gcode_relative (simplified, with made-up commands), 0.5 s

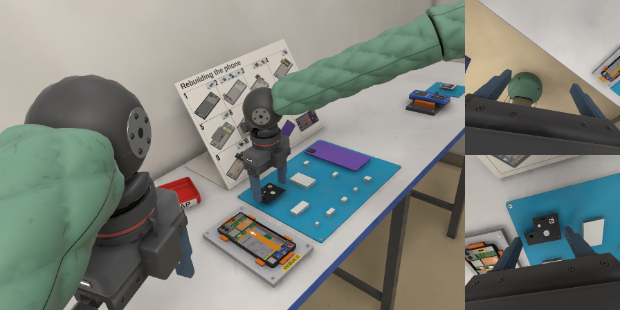R 792 -606 30, 0 0 -100, -38 -92 0, 79. L 729 -108 243, 0 0 -100, 0 -100 0, 110. Camera 516 69 569, 41 -75 -51, -91 -40 -13

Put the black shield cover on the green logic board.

T1 G91 G1 X0.6 Y-0.1 Z-9.5
T2 G91 G1 X0.0 Y-0.1 Z0.0
